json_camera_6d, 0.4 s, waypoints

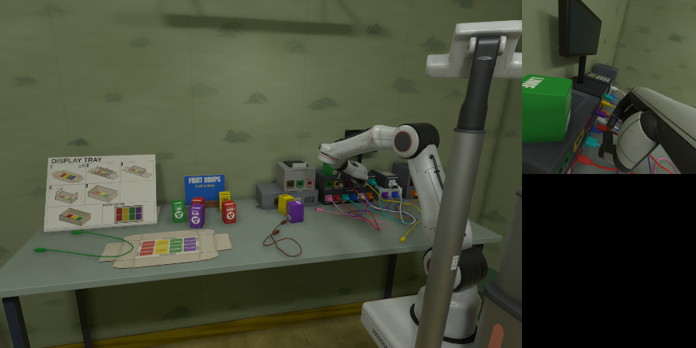R 426 66 1504, 8 75 66, 96 -23 15, 0, tips 26 51 154, 26 79 157, 9 64 88, -14 62 79, -31 60 71. Base. Camera 1391, 1 -96 -27
{"arm": {"position": [0.426, 0.066, 1.504], "rotation": [-0.264, -0.618, 0.740, 0.961, -0.230, 0.150], "gripper": 0.000, "thumb": [0.026, 0.051, 0.154], "index": [0.026, 0.079, 0.157], "middle": [0.009, 0.064, 0.088], "ring": [-0.014, 0.062, 0.079], "little": [-0.031, 0.060, 0.071]}, "base": [0.000, 0.000, 0.000]}

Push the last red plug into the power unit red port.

{"arm": {"position": [0.423, 0.063, 1.516], "rotation": [-0.266, -0.618, 0.739, 0.961, -0.230, 0.153], "gripper": 0.000, "thumb": [0.027, 0.063, 0.149], "index": [0.028, 0.069, 0.152], "middle": [0.009, 0.064, 0.088], "ring": [-0.015, 0.062, 0.079], "little": [-0.031, 0.059, 0.072]}, "base": [0.000, 0.000, 0.000]}
